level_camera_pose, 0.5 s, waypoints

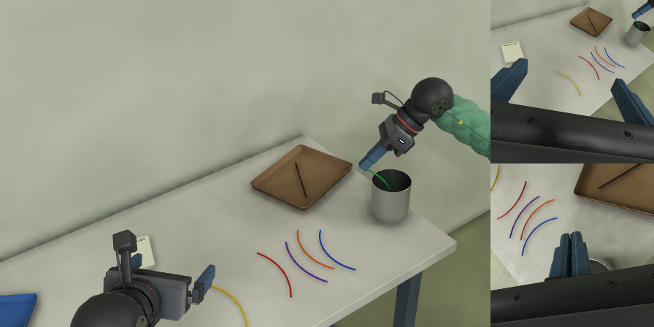R 214 740 1010, -67 74 -6, 12 18 98, 3. L -166 597 580, 19 44 88, 97 5 -23, 110. Camera 884, -5 58 82, 100 9 0
R553685503433574494512518598003 L458649395519544588597505477110

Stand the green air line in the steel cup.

R553687503433574494512518598000
